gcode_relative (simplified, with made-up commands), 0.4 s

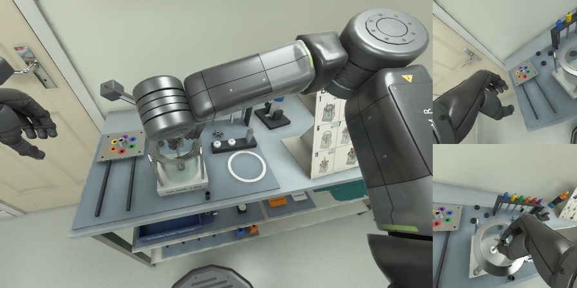R 452 10 968, 10 22 -97, 86 -50 -2, 5, tips 16 32 124, 16 59 125, 7 45 62, -11 43 56, -22 42 51. L 414 248 1057, 0 0 -100, -100 -9 0, 39, tips 15 -20 125, 21 -74 126, 4 -74 125, -12 -75 122, -27 -77 109. Base. Head -13 41. Camera 133 -16 1300, 65 -16 -74, -22 -98 3

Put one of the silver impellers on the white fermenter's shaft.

T1 G91 G1 X0.0 Y0.1 Z-0.7 A0.0 B0.0 C0.0 S0.0
T1 M100 (thumb) 1.6 0.1 0.3
T2 G91 G1 X0.0 Y0.0 Z0.0 A0.0 B0.0 C0.0 S39.7
